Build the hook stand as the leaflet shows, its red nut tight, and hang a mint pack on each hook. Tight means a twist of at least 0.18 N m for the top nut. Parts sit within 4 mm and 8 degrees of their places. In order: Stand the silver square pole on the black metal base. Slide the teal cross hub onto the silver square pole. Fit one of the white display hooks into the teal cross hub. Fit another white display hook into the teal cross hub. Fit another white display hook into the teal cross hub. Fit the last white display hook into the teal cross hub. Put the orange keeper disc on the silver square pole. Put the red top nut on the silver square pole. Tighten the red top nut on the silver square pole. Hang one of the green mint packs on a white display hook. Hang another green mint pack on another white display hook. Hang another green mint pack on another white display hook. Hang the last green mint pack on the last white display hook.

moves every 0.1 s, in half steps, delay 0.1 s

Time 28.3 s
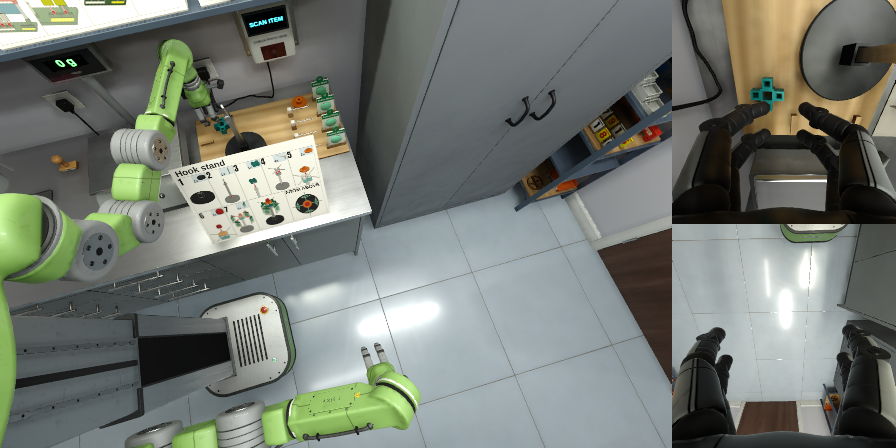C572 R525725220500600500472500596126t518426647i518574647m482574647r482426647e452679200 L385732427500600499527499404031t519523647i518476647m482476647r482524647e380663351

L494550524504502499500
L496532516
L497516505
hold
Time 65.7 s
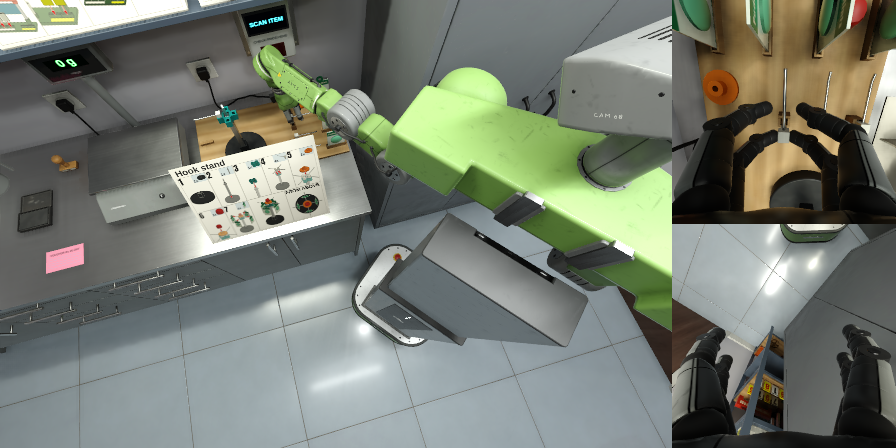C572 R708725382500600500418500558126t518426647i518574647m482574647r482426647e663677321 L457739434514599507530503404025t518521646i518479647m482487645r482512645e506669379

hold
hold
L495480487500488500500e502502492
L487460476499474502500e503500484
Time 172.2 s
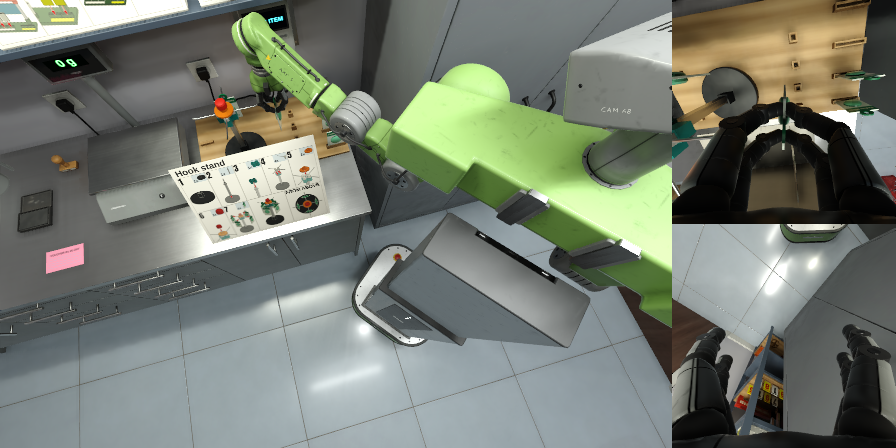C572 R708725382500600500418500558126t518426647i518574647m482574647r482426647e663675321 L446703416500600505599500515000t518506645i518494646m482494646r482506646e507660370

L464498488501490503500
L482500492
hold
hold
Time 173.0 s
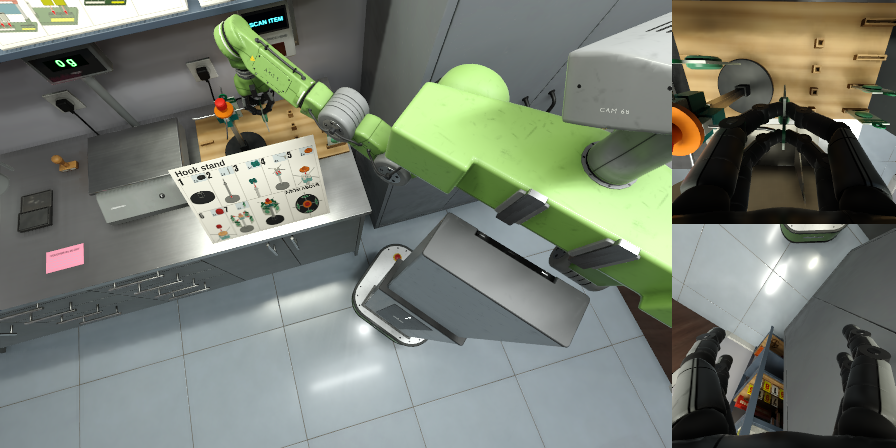C572 R708725382500600500418500557126t518426647i518574647m482574647r482426647e663675321 L437702413497600505597501526000t518506645i518494646m482494646r482506646e502659370

L487502494498500508500
L488504492498500508500
L487502494498500508500
L487500494498500508500
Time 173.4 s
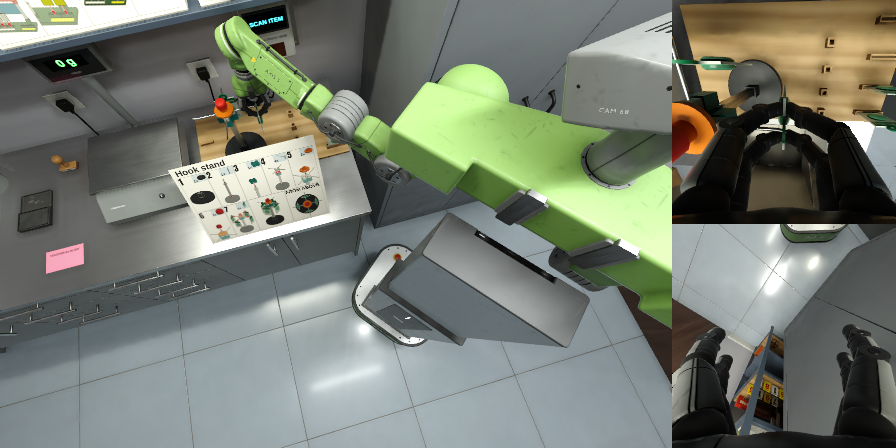C572 R708725382500600500418500557126t518426647i518574647m482574647r482426647e663675321 L433703412491600504596507526000t518506645i518494646m482494646r482506646e502661370

L490498493498500508500
L490500493498500508500
L488498492498500510500
L488500492498500510500
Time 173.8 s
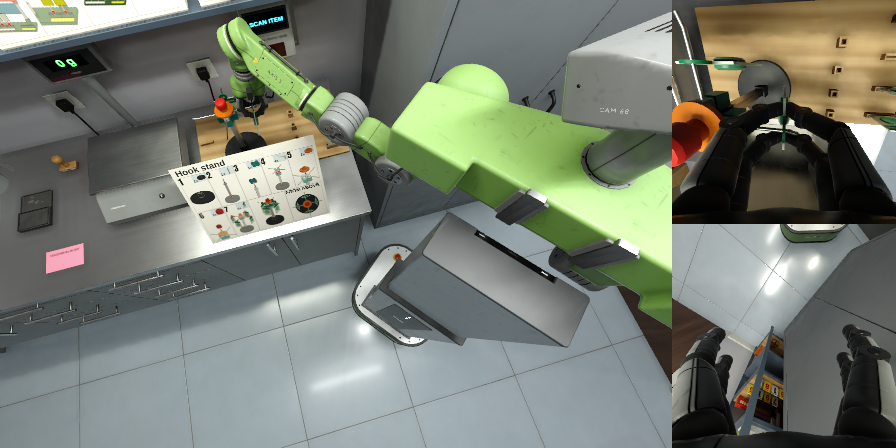C572 R708725382500600500418500557126t518426647i518574647m482574647r482426647e663675321 L430703412486599502596513525000t518506645i518494646m482494646r482506646e502663371

L487498494498500508500
L485498493499500506500
L484500493499500506500
L490500493
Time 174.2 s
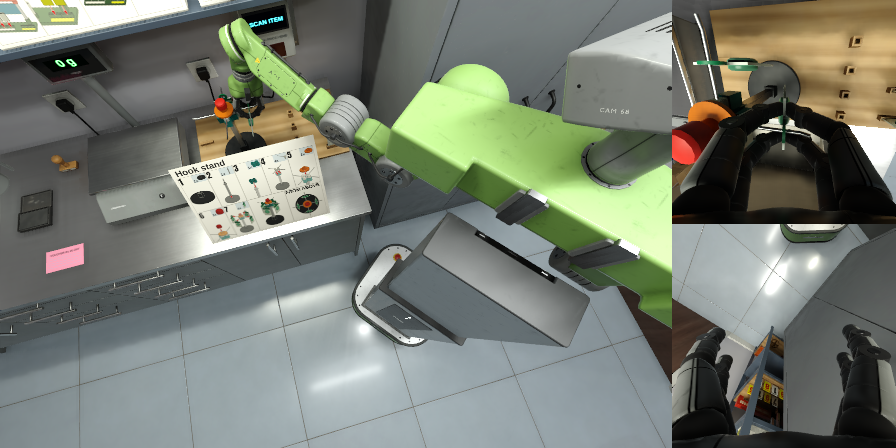C572 R708725382500600500418500557126t518426647i518574647m482574647r482426647e663675321 L427703411480598501595519525000t518506645i518494646m482494646r482506646e502665371

L495498496499500502500
hold
hold
Lt500481489i500528482m500529482r500471482
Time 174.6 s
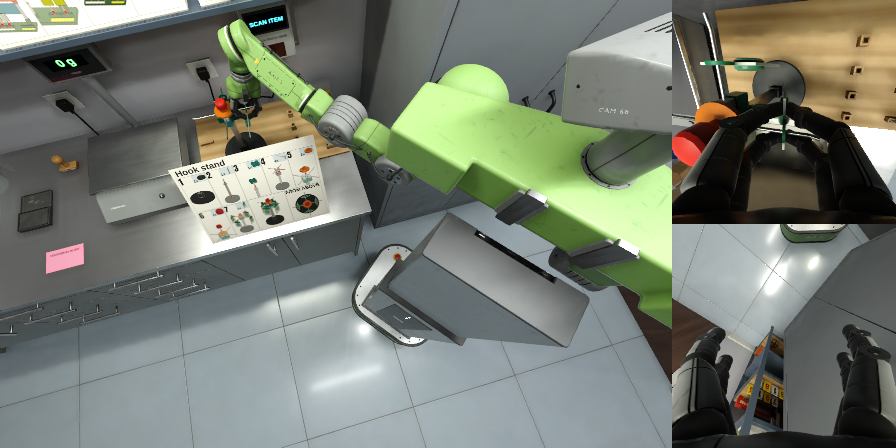C572 R708725382500600500418500557126t518426647i518574647m482574647r482426647e663675321 L425704411478598500594521525000t518506645i518494646m482494646r482506646e501665371

L502498496t500493497i500510495m500511495r500489495
Lt500501500i500499500m500499500r500501500
Lt500501500m500499500r500501500
Lt500502500i500499500m500499500r500501500
Lt500502499i500499499m500499499r500501499
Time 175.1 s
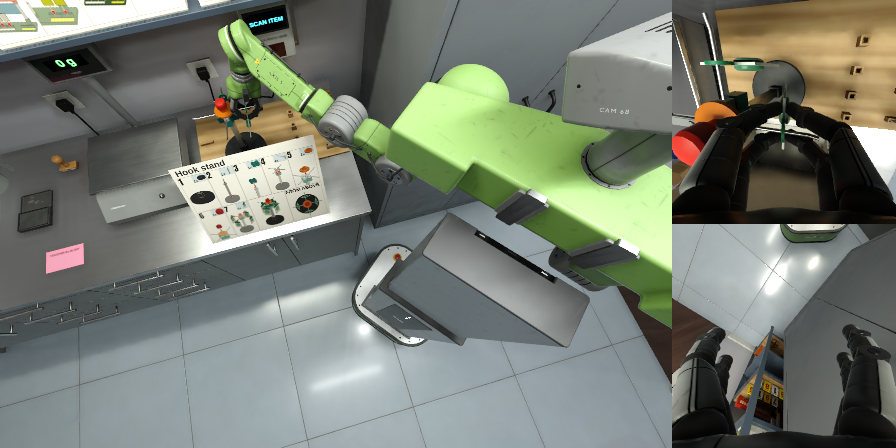C572 R708725382500600500418500557126t518426647i518574647m482574647r482426647e663675321 L426704410478598500594521525001t518508646i518491646m482492647r482508647e502665371

Lt500506499i500495499m500494499r500506499
Lt500506500i500494500m500493499r500507500
Lm500494500
Lm500498501r500503501
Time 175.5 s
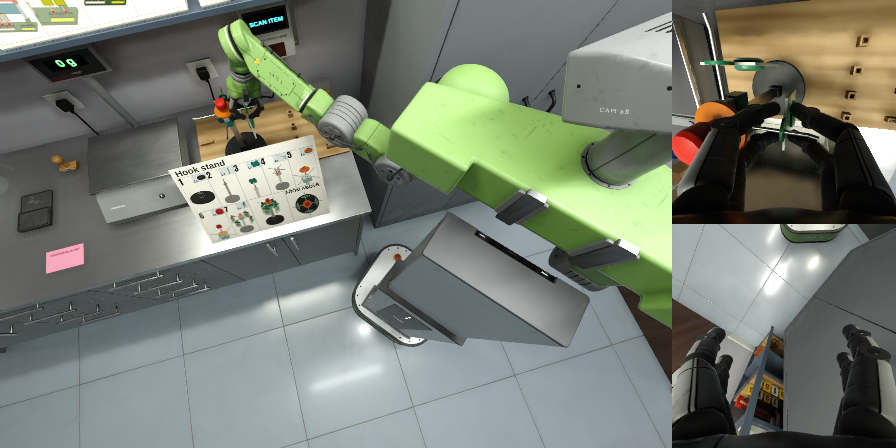C572 R708725382500600500418500557126t518426647i518574647m482574647r482426647e663675321 L426704410478598500594521525011t518514645i518487646m482486646r482514646e502665371

Lt500500501
L503498497t500500501
hold
L503498497
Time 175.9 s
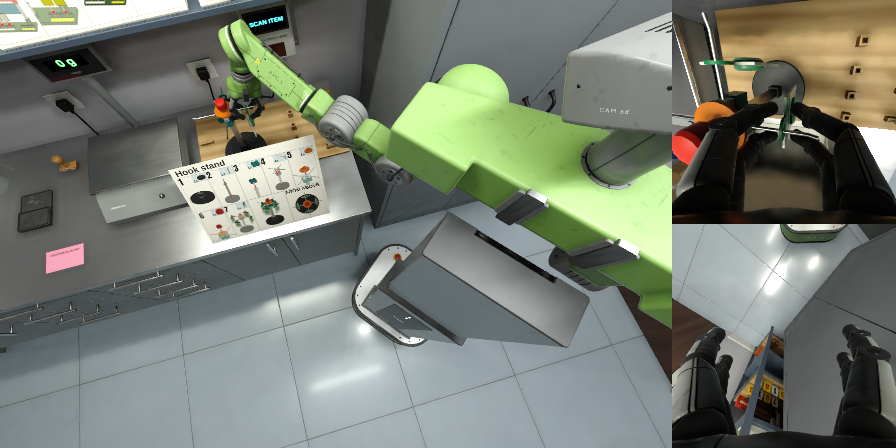C572 R708725382500600500418500557126t518426647i518574647m482574647r482426647e663675321 L426704411478598500594521525013t518515646i518485646m482485647r482516647e502666371

hold
hold
hold
hold
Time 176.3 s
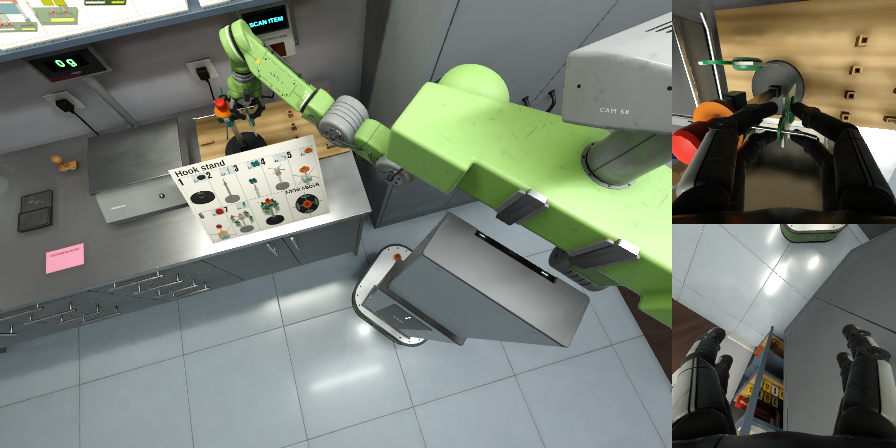C572 R708725382500600500418500557126t518426647i518574647m482574647r482426647e663675321 L426704411478598500594521525013t518515647i518485646m482485647r482516647e502666371

hold
hold
L502480496t500503500i500497501m500497500r500503500
L503460497
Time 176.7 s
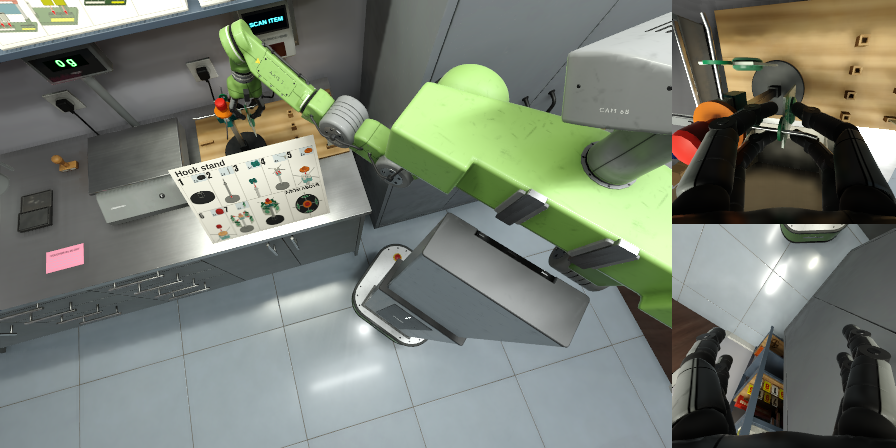C572 R708725382500600500418500557126t518426647i518574647m482574647r482426647e663675321 L426704411478598500594521525013t518515647i518485646m482485647r482516647e502666371

L509450500500504500500i500497500r500502500
L519452502499512497500
L542458508494526495500
L568470516490542493500
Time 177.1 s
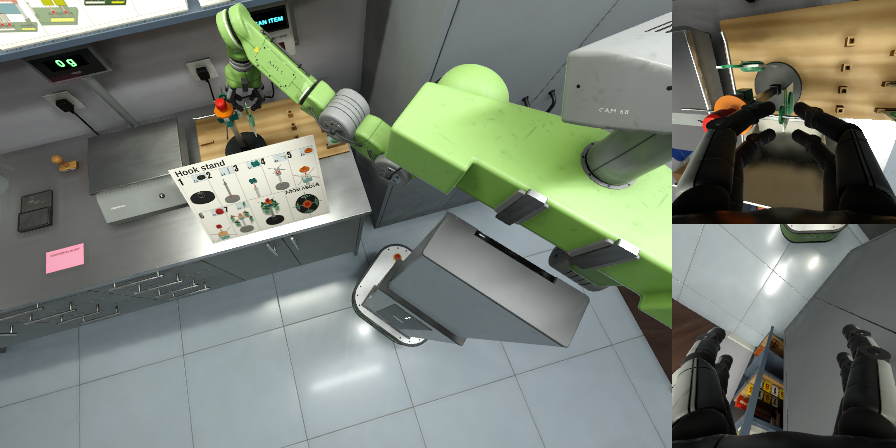C572 R708725382500600500418500557126t518426647i518574647m482574647r482426647e663675321 L429693411479598501596521519019t518518647i518482647m482482647r482518647e502660371

L583490520490550493500
L589510523491552491500
L587526522492554490500
L582538522492554490500
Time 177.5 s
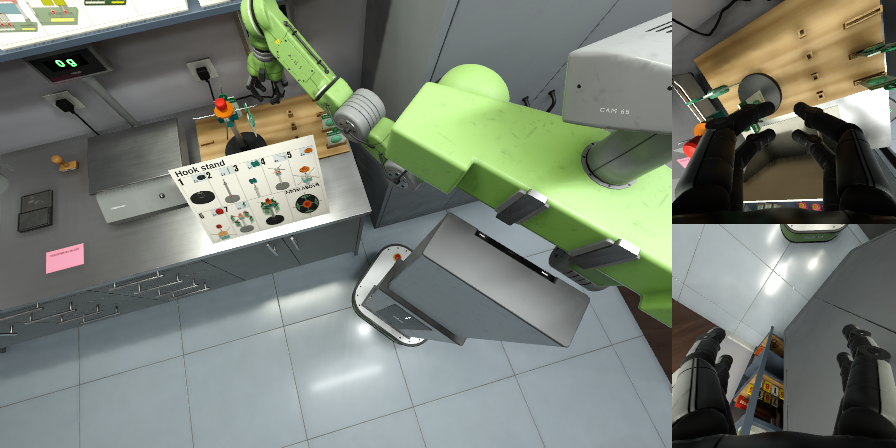C572 R708725382500600500418500558126t518426647i518574647m482574647r482426647e663675321 L445692416483598501597517486020t518518647i518482646m482482647r482518647e511660371

L578546522492554490500
L576552522492554490500
L574556521493554490500
L571556522495554491500
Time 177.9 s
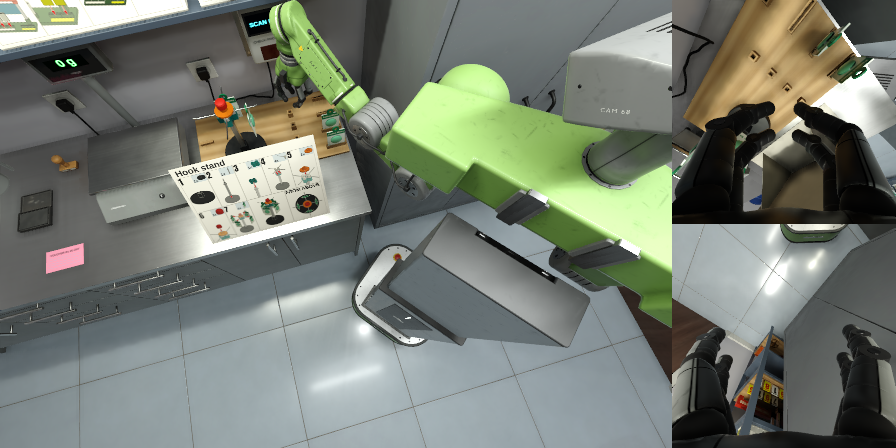C572 R708725382500600500418500557126t518426647i518574647m482574647r482426647e663675321 L465703422490599500581508442020t518518647i518482646m482482647r482518647e520667370

L571556522495554491500
L571558523498554490500
L564558523498552490500
L559554520497548492500
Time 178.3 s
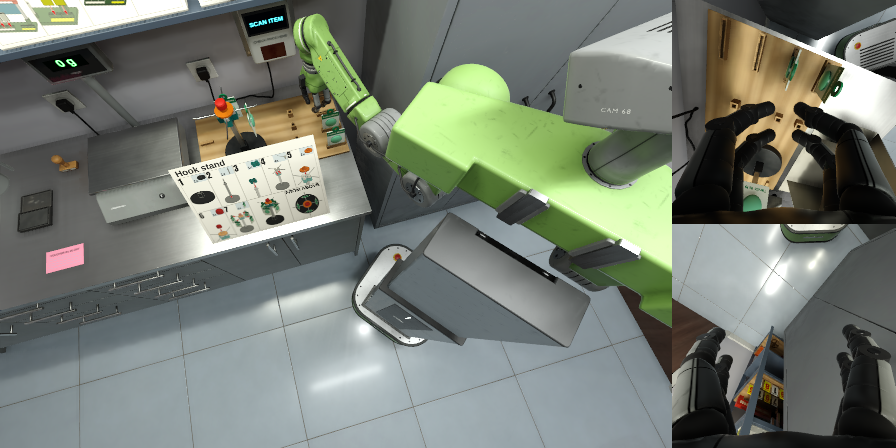C572 R708725382500600500418500557126t518426647i518574647m482574647r482426647e663675321 L480716428496600500552502414020t518518647i518482646m482482647r482518647e528675370

L545542516499538493500
L533530510500526496500
L518514504501514498500
hold
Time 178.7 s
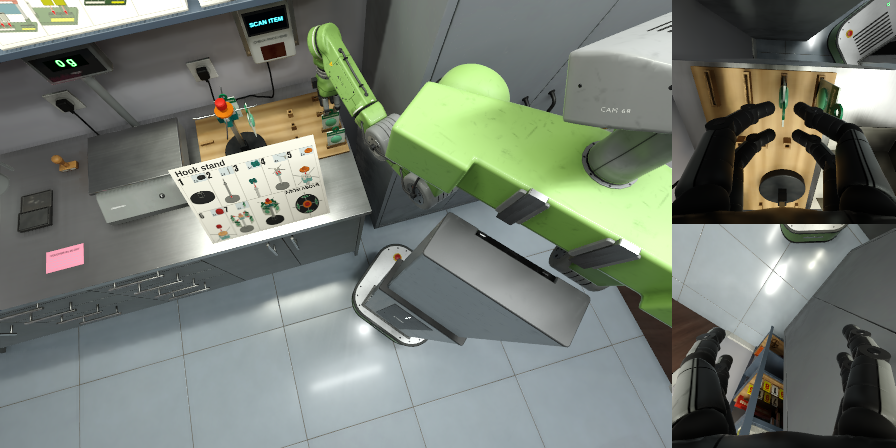C572 R708725382500600500418500557126t518426647i518574647m482574647r482426647e663675321 L489725431500600499528499404020t518518647i518482646m482482647r482518647e531681370

hold
hold
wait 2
L499500497
hold
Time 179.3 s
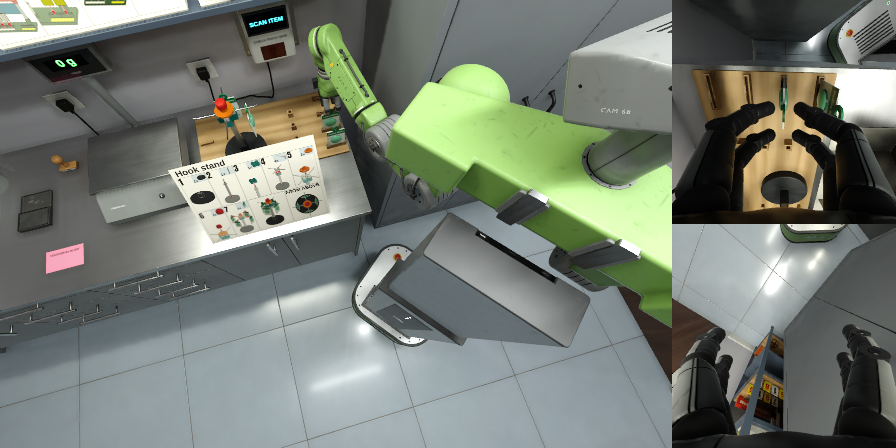C572 R708725382500600500418500558126t518426647i518574647m482574647r482426647e663675321 L489725431500600500527500404020t518518647i518482646m482482647r482518647e531681370

hold
hold
L501518498
L501538498
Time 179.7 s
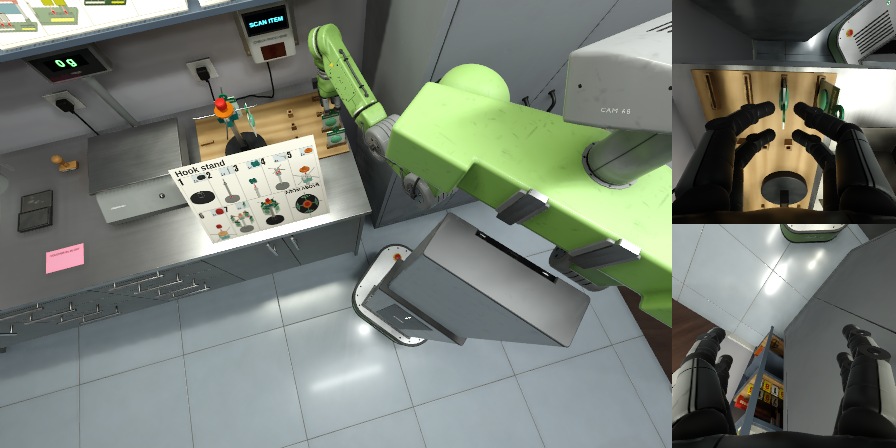C572 R708725382500600500418500557126t518426647i518574647m482574647r482426647e663675321 L489725432500600500527500404020t518518647i518482646m482482647r482518647e531682370

L500544496
L500540496
Re502498501 L502524496e501524498
hold
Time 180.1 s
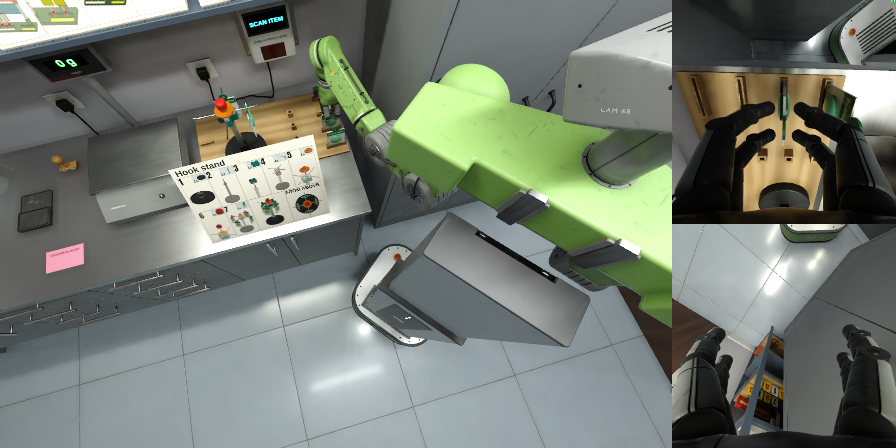C572 R708725382500600500418500557126t518426647i518574647m482574647r482426647e663675321 L489734431500600499528499404020t518518647i518482646m482482647r482518647e532686369

hold
hold
Lt500497500i500502500m500504500r500497500
Lt500495500i500505500m500506500r500494500
